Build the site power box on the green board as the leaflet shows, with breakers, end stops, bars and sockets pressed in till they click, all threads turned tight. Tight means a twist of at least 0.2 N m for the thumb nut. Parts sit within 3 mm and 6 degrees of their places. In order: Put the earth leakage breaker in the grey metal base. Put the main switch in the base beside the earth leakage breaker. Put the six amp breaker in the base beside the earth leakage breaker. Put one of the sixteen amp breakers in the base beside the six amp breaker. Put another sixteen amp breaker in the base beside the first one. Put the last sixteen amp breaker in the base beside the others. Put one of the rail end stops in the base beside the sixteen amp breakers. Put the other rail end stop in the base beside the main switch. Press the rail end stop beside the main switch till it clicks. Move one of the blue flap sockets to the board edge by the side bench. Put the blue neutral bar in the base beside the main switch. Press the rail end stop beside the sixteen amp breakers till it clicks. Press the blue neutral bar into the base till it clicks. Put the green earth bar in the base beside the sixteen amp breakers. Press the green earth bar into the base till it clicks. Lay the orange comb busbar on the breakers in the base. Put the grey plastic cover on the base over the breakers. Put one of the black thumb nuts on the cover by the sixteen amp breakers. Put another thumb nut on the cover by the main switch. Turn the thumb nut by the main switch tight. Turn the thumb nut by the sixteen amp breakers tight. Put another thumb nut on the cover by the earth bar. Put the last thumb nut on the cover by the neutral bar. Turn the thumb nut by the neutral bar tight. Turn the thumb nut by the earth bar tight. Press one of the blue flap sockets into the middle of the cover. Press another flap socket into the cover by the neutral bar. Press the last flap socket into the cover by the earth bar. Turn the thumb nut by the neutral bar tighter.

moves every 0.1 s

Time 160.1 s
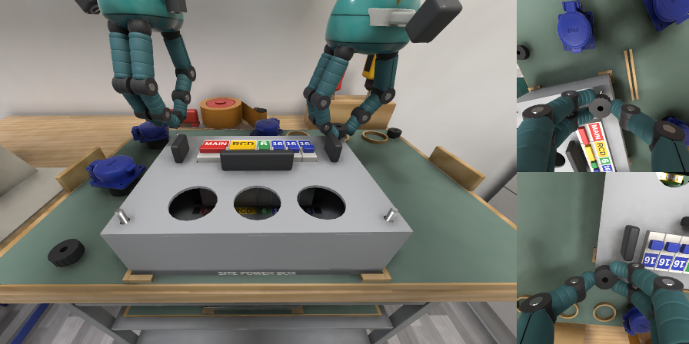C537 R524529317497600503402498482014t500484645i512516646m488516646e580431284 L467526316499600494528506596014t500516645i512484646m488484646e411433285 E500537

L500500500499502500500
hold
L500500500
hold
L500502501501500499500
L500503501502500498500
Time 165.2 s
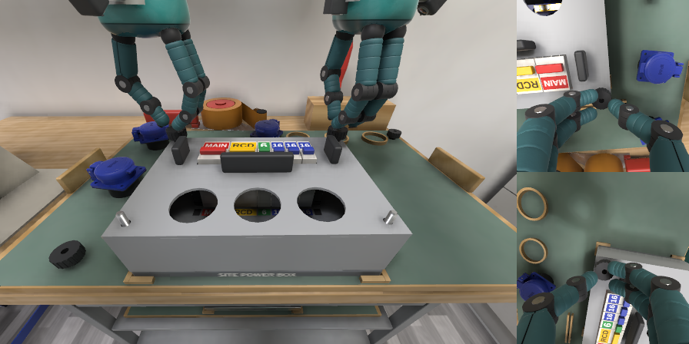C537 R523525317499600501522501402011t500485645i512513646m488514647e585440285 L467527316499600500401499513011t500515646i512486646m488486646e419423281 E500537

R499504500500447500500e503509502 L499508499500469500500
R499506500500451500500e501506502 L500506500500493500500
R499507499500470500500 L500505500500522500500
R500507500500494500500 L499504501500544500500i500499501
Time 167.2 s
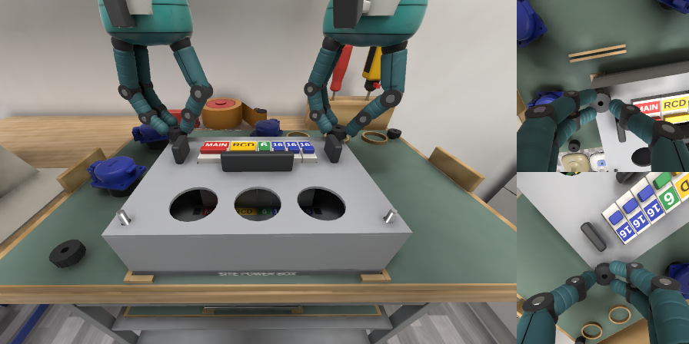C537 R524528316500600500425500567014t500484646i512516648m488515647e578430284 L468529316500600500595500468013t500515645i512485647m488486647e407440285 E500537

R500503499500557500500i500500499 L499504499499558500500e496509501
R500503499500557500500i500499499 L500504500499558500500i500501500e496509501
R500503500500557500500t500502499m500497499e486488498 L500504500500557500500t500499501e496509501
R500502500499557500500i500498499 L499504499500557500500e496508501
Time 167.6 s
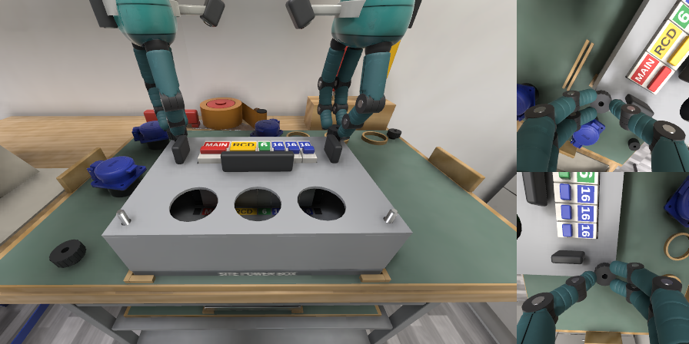C537 R523528316500600500500500600014t500484646i512516647m488515647e573425283 L467529315499600500538500408013t500516645i512485647m488486647e405443286 E500537

R500502500499557500500t500503499 L499504500499557500500e496508501
R500502500500558500500m500496499 L499504500499557500500m500500499e497508501
R500502500500557500500i500497499e492494498 L499504500500557500500e497508501
R500502501500557500500e500501501 L499504500500557500500e497508501
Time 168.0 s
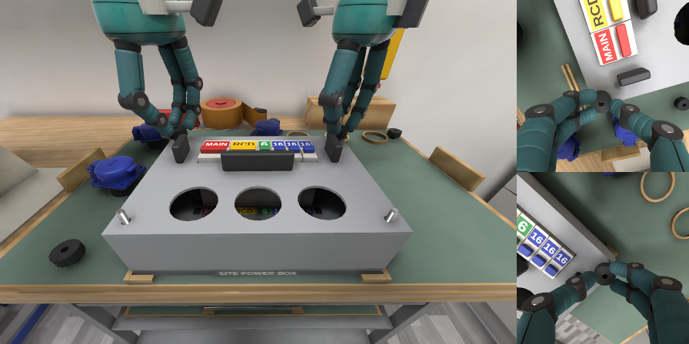C537 R523528316499600500568500573014t500484645i512516647m488515647e568421282 L467529315499600500466500406013t500516646i512485647m488486646e404445286 E500537

R500502501500557500500e502503501 L499503500499557500500i500502499e497508501
R500502501500557500500i500497499 L499503501499553500500m500500501
R501502501500557500500i500496499m500496499 L500504500500533500500
R501502501500553500500 L500504500500513500500t500498499
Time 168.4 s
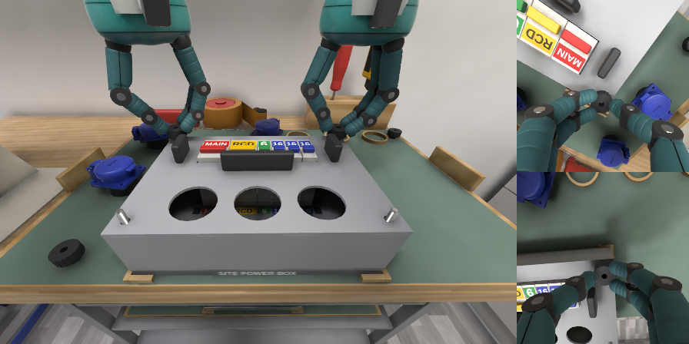C537 R523528317499600500599501487013t500484646i512515647m488515647e565419282 L467529316499600500413499451013t500516646i512486647m488486646e403447286 E500537

R501502501500533500500t500504499m500495499 Lm500500501
R501502500500512500500
Li500502500
Ri500496499
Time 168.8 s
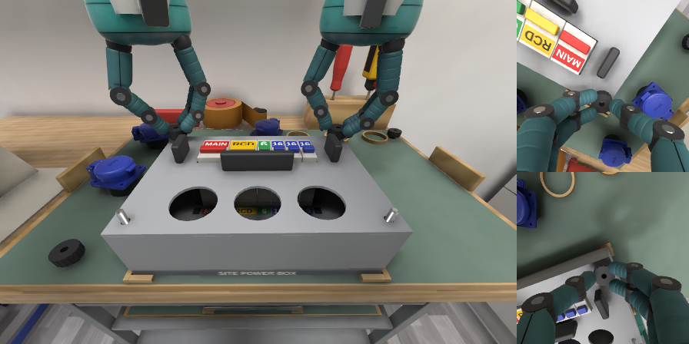C537 R523528317499600500595501469013t500484646i512515647m488514647e563418281 L467529316499600500412499452013t500516645i512486647m488486646e403447286 E500537

Rt500505499 L499503499500500500500
R500498500500498500500 L499499499500498500500t500497500
R500495500500492500500 L500496500500492500500
R500495500500472500500t500505498e509502500 L500496500500474500500
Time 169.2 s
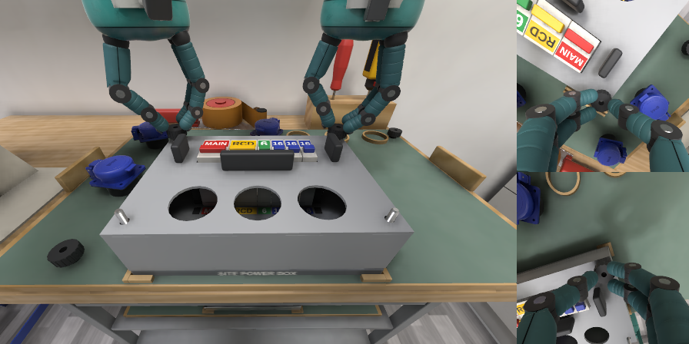C537 R523527316499600500597501474009t500486646i512513646m488513647e564417280 L467528315500600500416499446012t500514646i512486647m488485647e402447285 E500537

R500498499500452500500i500499500e521513504 L501497499500455500500e503492499
R500499499500444500500t500498500m500498499 L501500499500447500500t500501500i500499500
R501501500500443500500t500497501i500502501m500501500 L501501500499445500500t500502500
R500502499500443500500t500497501m500503500 L501501500499445500500e504494500
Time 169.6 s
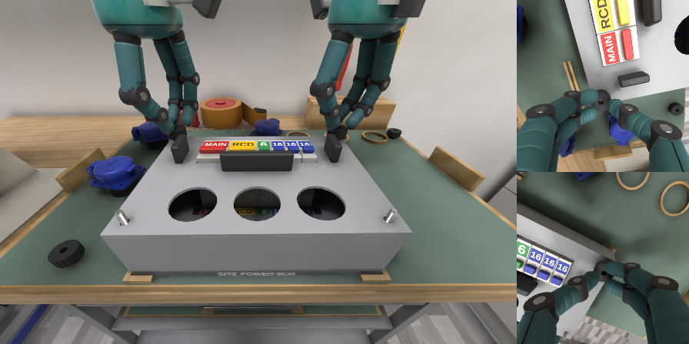C537 R523526316499600500580501560008t500486645i512512646m488511646e573424282 L467527315499600499485499401012t500514646i512486647m488485647e403445285 E500537

R500501499500442500500t500498501m500504501 L500500500500444500500
R501500499500442500500e512513503 L501500500500444500500m500501499
R501501500500442500500i500501500 L501502500500444500500
R501501500500442500500e509511502 L501501501500445500500e504493500
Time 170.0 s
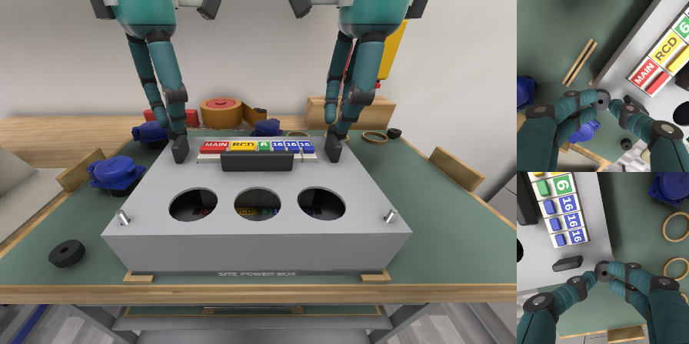C537 R523526316499600500504500600011t500485646i512514647m488514647e579430284 L467528315499600499564500423012t500515646i512486647m488486647e405442285 E500537

R501501500500442500500 L500501501500445500500
R501500500500442500500 L500500501500445500500
R501501500500442499500e506510502 L501500501500445500500e505492499
R500501501500442499500 L501500501500445500500
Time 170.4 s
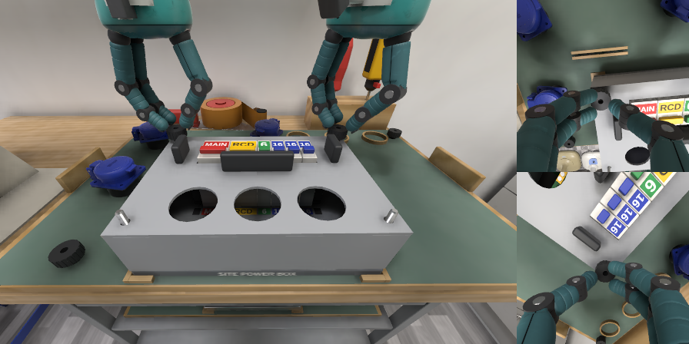C537 R524526316500600501425499566012t500485646i512514647m488514647e583434284 L468527316500600500600500497012t500515646i512486647m488486646e407439285 E500537

R500500501500442500500e504508502 L500500501500445500500
R501501501499443500500 L499502500500445500500
R500500501500442500500e504508501 L499501501500445500500e506490498
R499500501500441500500 L499499501500444500500
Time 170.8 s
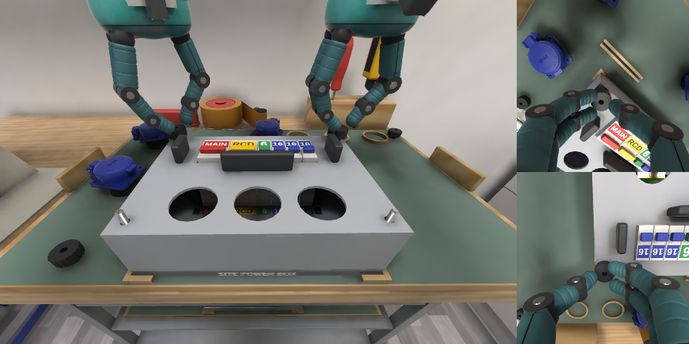C537 R524526316499600501401500484012t500485646i512514647m488514647e585438285 L467527316500600500569500573012t500515646i512486647m488486646e409435284 E500537

R499501501500442500500 L500499501500445500500
R500503501500442500500e503508502 L499502500500445500500
R500500501500442500500 L499501500500445500500
R499499500500442500500 L499500500500445500500e509488498
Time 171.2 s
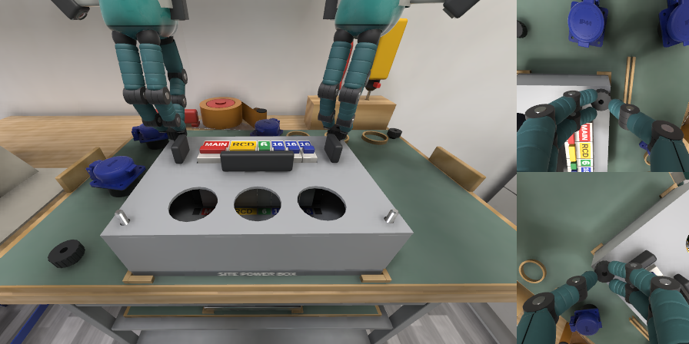C537 R524526317499600500440500420012t500485646i512514647m488514647e586442285 L467528316500600500502500600012t500515646i512486647m488486646e411431284 E500537

R499500500500442500500 L499500500500445500500
R499501500501442500500e501505501 L499500500500445500500
R498501500501442500500 L499500499500445500500
R498502500500442500500 L499500499500445500500
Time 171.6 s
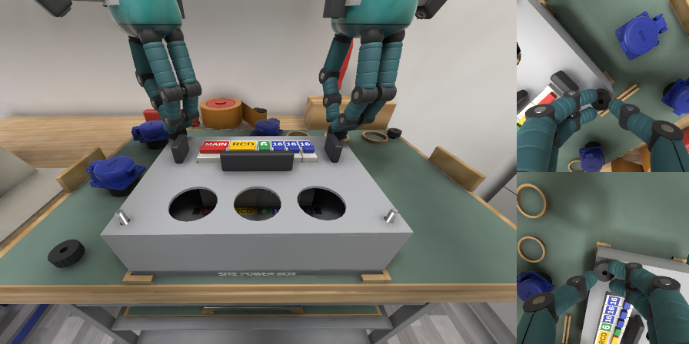C537 R523526317499600501535501406012t500485646i512514647m488514647e588444286 L466527316499600500420499560012t500515646i512486647m488486646e416426282 E500537

R499504500500446500500e500508502 L500501499500445500500
R500505500500467500500 L500502499500444500500
R500505499500493500500 L500503499500449500500e516488497
R501505500500522500500 L500505499500469500500
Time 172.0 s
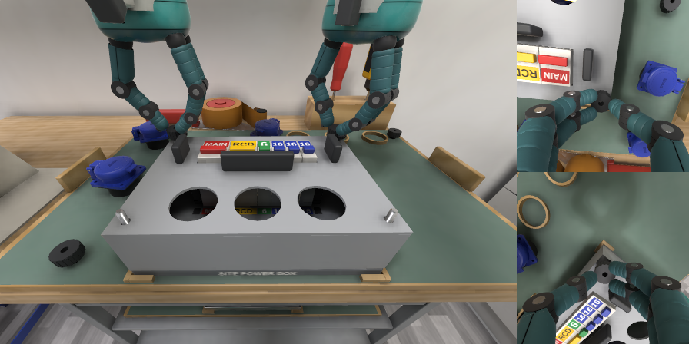C537 R523527317499600500567501426012t500485646i512515647m488514646e588447287 L466528316499600500400499493012t500515646i512486647m488486646e422421281 E500537

R501505501500544500500i500499500e498497500 L500506501500494500500
R501504500500554500500e497494500 L500505501500522500500
R501504500499557500500e498495500 L499504501499544500500
R501504500499557500500m500499500e498496500 L499504501499554500500m500499501
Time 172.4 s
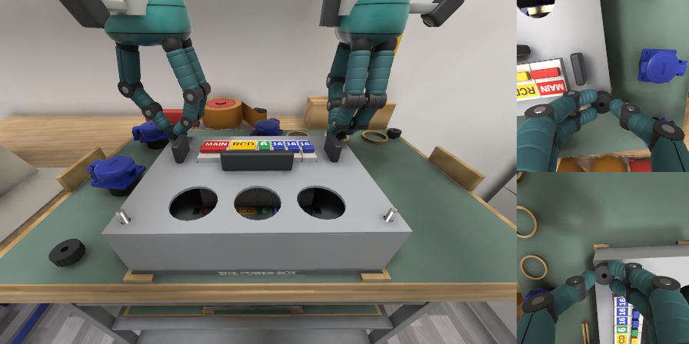C537 R524528317499600500490500400013t500484646i512513646m488515647e587444287 L467529316499600500404499527013t500516646i512485647m488487646e420423282 E500537

R501503500500557500500t500501499e498495499 L500503501500557500500t500499500
R501503499500558500500 L500503501500557500500
R501503499500558500500i500501501e497495500 L500503501500557500500t500498500
R501503499500557500500 L500503501500558501500
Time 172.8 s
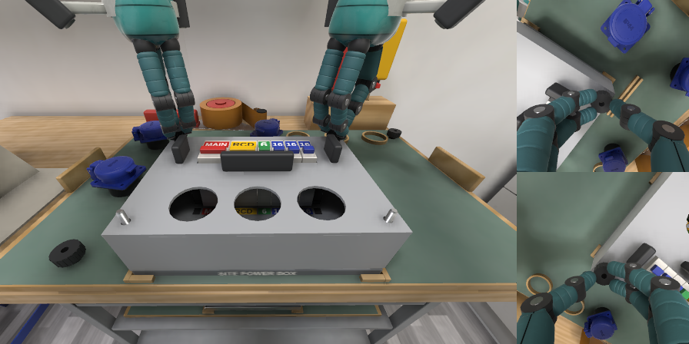C537 R524528317500600501419500442013t500484645i512513646m488515647e586442286 L467529316500600500456500590014t500516646i512485647m488486647e414429284 E500537

R501503499500556500500t500502500e496493499 L501503501500557501500i500501500
R501503499499557500500i500502501m500499500 L501503501500557500500
R500503499499558500500t500503500e495492500 L501503500500558500500t500497499i500502500
R500503499500558500500i500502501 L500503500500558500500e494510502
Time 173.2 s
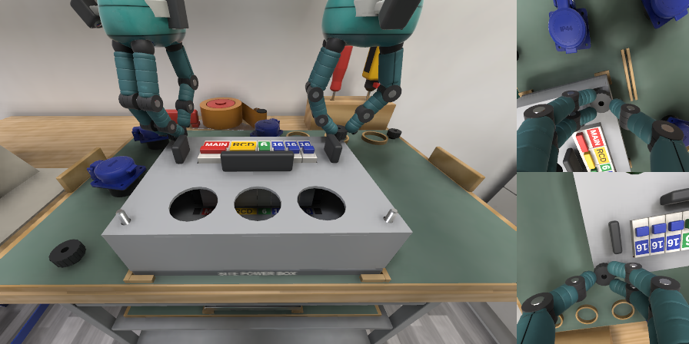C537 R524528316500600500403500523013t500484646i512513646m488515647e584439286 L467529316500600500539500592014t500516646i512484647m488486647e411434285 E500537

R500503499500557500500t500503499m500498500 L500503500500557500500
R500503499500557500500i500502501 L501502500500557500500
R500503499500557500500t500503499e494493500 L500503499500557500500t500497499i500504499
R500503499500557500500m500497499 L500503499500557500500e495508502
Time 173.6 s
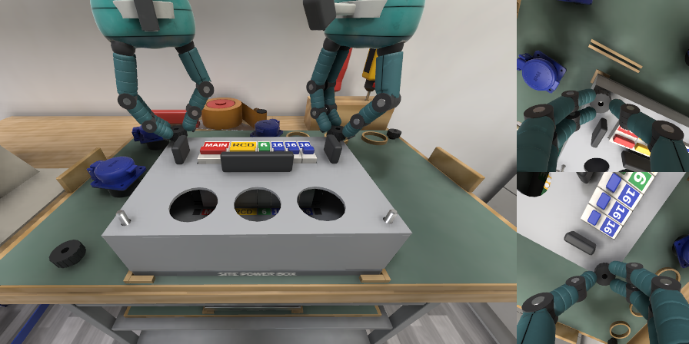C537 R524528316500600501452499588013t500484646i512515647m488515647e582435285 L468529316500600500595500532014t500516646i512484647m488485647e408438285 E500537

R500503499499557500500t500503499e492490499 L500502499500557500500i500505499
R500503500499557501500m500496499 L500502499500557500500t500497499m500501500
R499503500500557500500 L500503500500557500500
R500503500500557500500i500499500e489490499 L500503500500557500500i500506498
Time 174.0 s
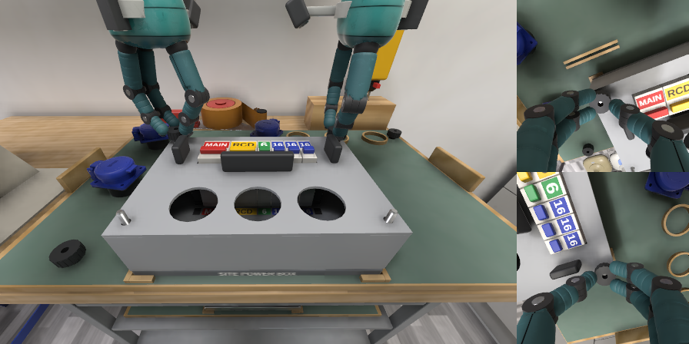C537 R523528316499600501534500594014t500485645i512516647m488515647e579432285 L467530316500600500587500450014t500515646i512484647m488485647e407441286 E500537

R500503500500558500500m500495499 L499502500500557500500t500497499m500502500
R500503501499557500500 L499502500500557500500e497506501
R500503501499557500500i500498500e487489498 L499503500500558500500i500506498m500502499
R500503500500557500500t500503499 L500502500500557500500t500496499m500502499
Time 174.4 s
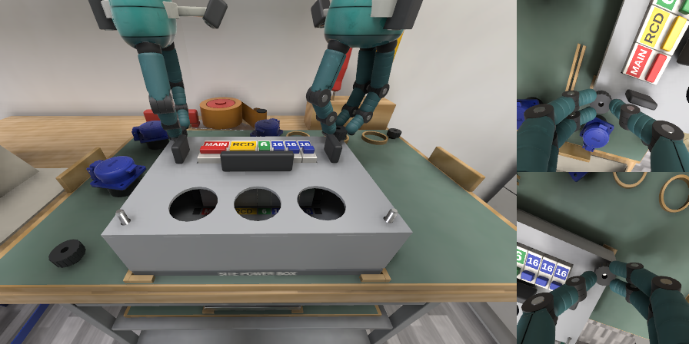C537 R523528316499600500593501536013t500484645i512515647m488515647e574427284 L467530315499600500519500402014t500516646i512485647m488485647e405443285 E500537

R500502501500557500500m500495498 L499502500499557500500i500507498
R501503501500557500500e484488497 L499503500499557500500
R501503500500553500500i500498499e478485496 L500502500500557500500m500503499
R501502500500534500500t500504499i500498499m500495498 L499502500500557500500
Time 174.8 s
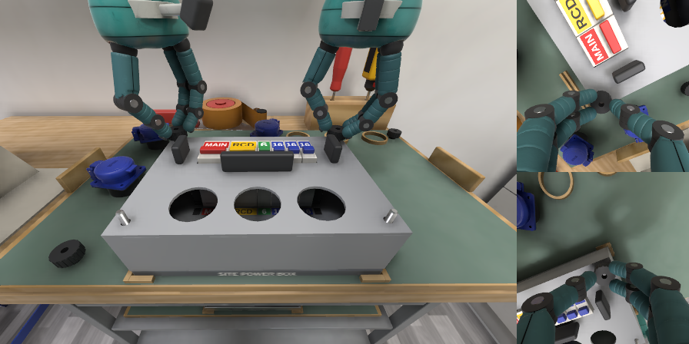C537 R523528317499600501592501461013t500484646i512515647m488515646e567421282 L467529315499600500439499421013t500516646i512485647m488485647e404446286 E500537

R501502500500513500500 L499502500500553500500e499504501
Ri500497499 L500502500500534500500i500507498
Rm500495499
Lt500495498
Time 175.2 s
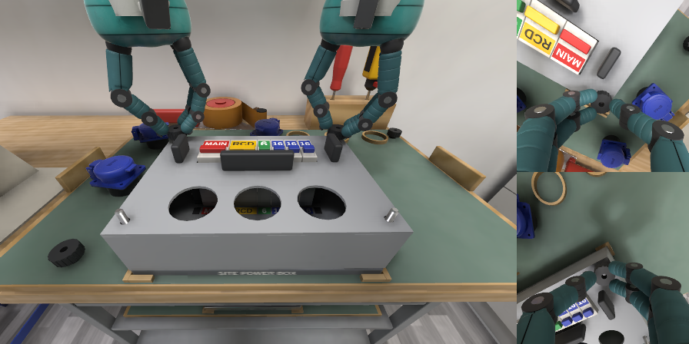C537 R523528317499600501590501456013t500484646i512515647m488514646e566419282 L467529316500600500413500450013t500516646i512486647m488486646e403447286 E500537

Rt500505499m500494499
Lt500494498
R500498500499498500500 L500498500500498501500
R500495500499492500500e503498498 L500495499500492501500
R500496500500474500500i500497499e507502500 L500495499500474500500
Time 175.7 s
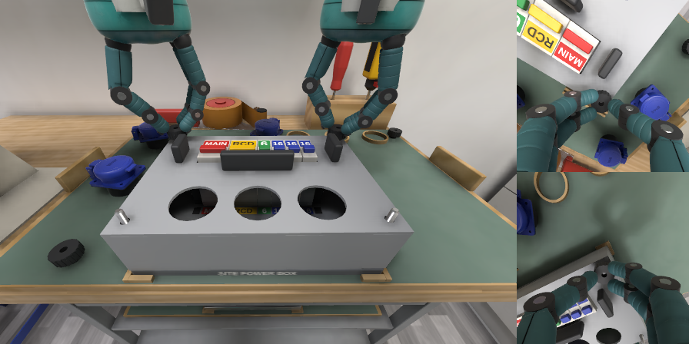C537 R523527316499600500592501462009t500487645i512513646m488512647e567419281 L467528315499600500416499445008t500513645i512488646m488486646e403446285 E500537

R500498499500455500500t500502499i500499500m500497499e514508502 L500498500500456499500t500498499i500504498m500502500
R500501499500446500500t500498500i500501500m500501500 L500501500500447500500t500503501i500499500m500500501
R500500500500444500500t500497501i500502501m500504501 L501500500500445500500t500504501i500496501m500499500
R501502498500445500500t500497501e512512504 L501501500500445500500i500495502m500498500e503495500
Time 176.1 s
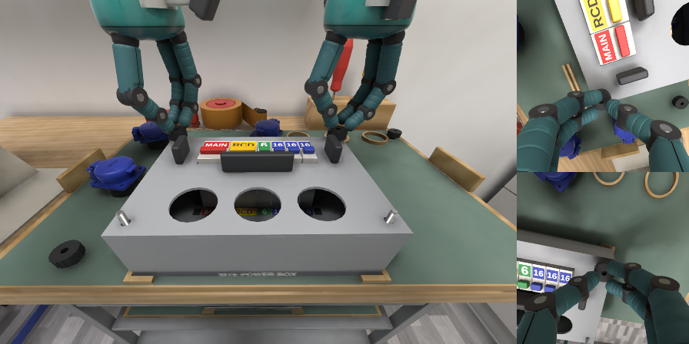C537 R523527316499600500593501536007t500487645i512513646m488511646e573424283 L467528315499600500476499403007t500513645i512490645m488487646e404444285 E500537

R500500499500444500500 L500500500500444500500t500502501
R500500499500445500500m500502500 L501500500500445499500e504493500
R501501500500445500500t500499500 L501501500500445499500
R501501500500444500500m500501500e509510502 L501500501500445500500i500499500
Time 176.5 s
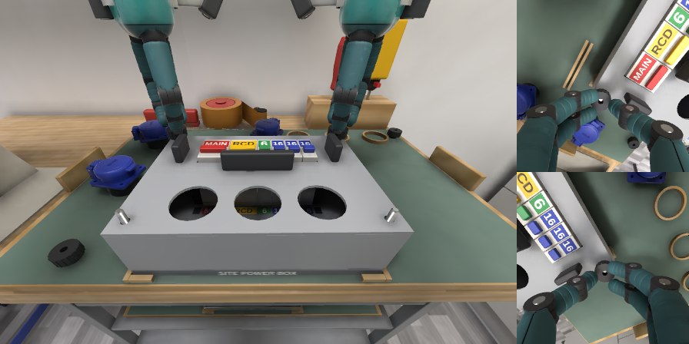C537 R523526316499600500535500594011t500485646i512514647m488514646e579429284 L467527315500600500556500417011t500515646i512487646m488486646e405441285 E500537

R501500500500444500500 L501500501500445500500
R501500500500444500500 L500501501500445500500e505493499
R501501500500445500500 L500501501500445500500
R500501501500445500500e505509502 L501500501500445500500
